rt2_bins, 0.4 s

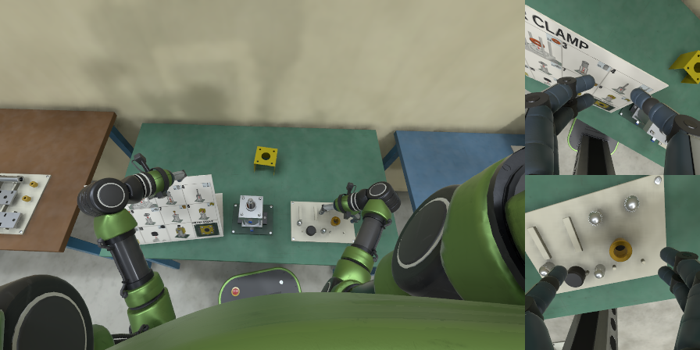R 317 -345 104, 2 1 -100, -37 -93 -2, 102, tips 0 -60 145, 12 59 147, -12 59 147. L 442 202 341, 40 -2 -92, 29 -95 14, 39, tips 0 29 146, 12 -27 146, -12 -28 146. Base. Camera 93 -12 1001, 44 -8 -89, -19 -98 0

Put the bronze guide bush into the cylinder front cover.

0 128 128 126 128 129 127 47 128 128 128 128 128 128 128 128 128 128 128 128 128 128 128 174 128 128 128 128 128 128 128 128 128 128 128 128
